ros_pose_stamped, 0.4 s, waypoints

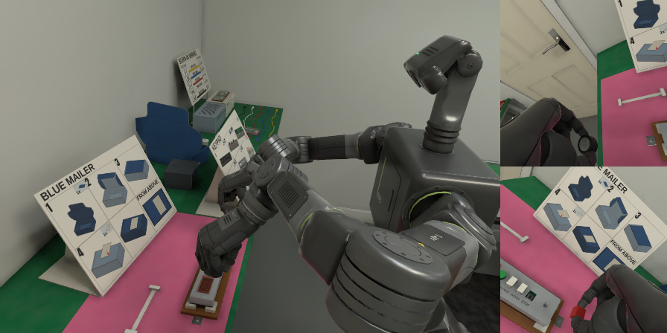R 453 -87 153, -1 0 -100, 100 0 -1, 4, tips 15 33 124, 16 59 125, 7 45 63, -11 43 56, -22 42 51. L 421 233 233, 0 0 -100, -90 -43 0, 9, tips 15 -31 124, 16 -65 125, 7 -45 63, -10 -43 56, -22 -42 51. Base. Camera 317 770 726, 10 -89 -44, -99 -15 8
right_pose: {position: {x: 0.4529, y: -0.0870, z: 0.1535}, orientation: {x: -0.706, y: -0.708, z: 0.002, w: 0.002}}
right_gripper: {position: 0.0035}
right_thumb: {thumb_x: 0.0154, thumb_y: 0.0333, thumb_z: 0.1237}
right_index: {index_x: 0.0158, index_y: 0.0585, index_z: 0.1249}
right_middle: {middle_x: 0.0067, middle_y: 0.0451, middle_z: 0.0629}
right_ring: {ring_x: -0.0105, ring_y: 0.0425, ring_z: 0.0556}
right_little: {little_x: -0.0221, little_y: 0.0424, little_z: 0.0510}
left_pose: {position: {x: 0.4212, y: 0.2325, z: 0.2331}, orientation: {x: -0.846, y: 0.534, z: 0.000, w: 0.001}}
left_gripper: {position: 0.0095}
left_thumb: {thumb_x: 0.0151, thumb_y: -0.0307, thumb_z: 0.1238}
left_index: {index_x: 0.0156, index_y: -0.0653, index_z: 0.1251}
left_middle: {middle_x: 0.0067, middle_y: -0.0450, middle_z: 0.0626}
left_ring: {ring_x: -0.0098, ring_y: -0.0429, ring_z: 0.0559}
left_little: {little_x: -0.0218, little_y: -0.0416, little_z: 0.0513}
base: {forward: 0.0000, left: 0.0000, turn_left: 0.000}

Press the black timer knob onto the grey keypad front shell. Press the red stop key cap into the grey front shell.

right_pose: {position: {x: 0.4756, y: -0.0239, z: 0.0972}, orientation: {x: -0.719, y: -0.695, z: 0.001, w: -0.002}}
right_gripper: {position: 0.0000}
right_thumb: {thumb_x: 0.0173, thumb_y: 0.0500, thumb_z: 0.1181}
right_index: {index_x: 0.0190, index_y: 0.0433, index_z: 0.1186}
right_middle: {middle_x: 0.0066, middle_y: 0.0446, middle_z: 0.0631}
right_ring: {ring_x: -0.0107, ring_y: 0.0428, ring_z: 0.0553}
right_little: {little_x: -0.0214, little_y: 0.0415, little_z: 0.0517}
left_pose: {position: {x: 0.4214, y: 0.2329, z: 0.2330}, orientation: {x: -0.846, y: 0.534, z: -0.001, w: 0.000}}
left_gripper: {position: 0.0000}
left_thumb: {thumb_x: 0.0169, thumb_y: -0.0474, thumb_z: 0.1183}
left_index: {index_x: 0.0180, index_y: -0.0481, index_z: 0.1198}
left_middle: {middle_x: 0.0067, middle_y: -0.0450, middle_z: 0.0625}
left_ring: {ring_x: -0.0100, ring_y: -0.0423, ring_z: 0.0561}
left_little: {little_x: -0.0210, little_y: -0.0407, little_z: 0.0519}
base: {forward: 0.0000, left: 0.0001, turn_left: 0.000}
